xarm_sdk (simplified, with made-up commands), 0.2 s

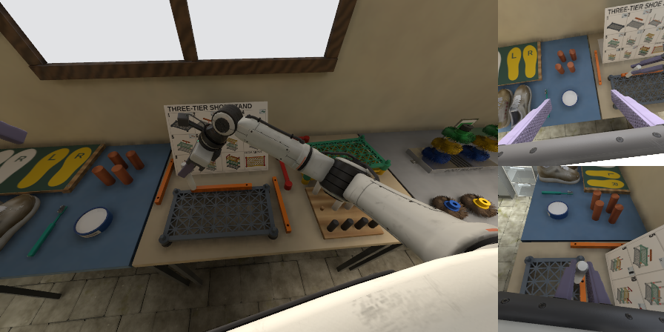R 556 93 171, 22 60 -77, 94 -35 0, 21. L 479 368 419, 41 -7 -91, -18 -98 0, 128. Base. Head -15 47. Camera 147 -20 585, 66 -18 -73, -26 -97 0
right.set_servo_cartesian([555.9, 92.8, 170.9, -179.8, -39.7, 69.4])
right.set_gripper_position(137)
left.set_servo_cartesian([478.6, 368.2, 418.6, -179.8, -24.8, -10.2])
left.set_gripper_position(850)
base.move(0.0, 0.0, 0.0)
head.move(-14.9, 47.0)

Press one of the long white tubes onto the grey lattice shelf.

right.set_servo_cartesian([574.0, 135.9, 163.9, -180.1, -39.7, 66.1])
right.set_gripper_position(5)
left.set_servo_cartesian([478.8, 368.0, 418.6, -179.9, -24.9, -10.2])
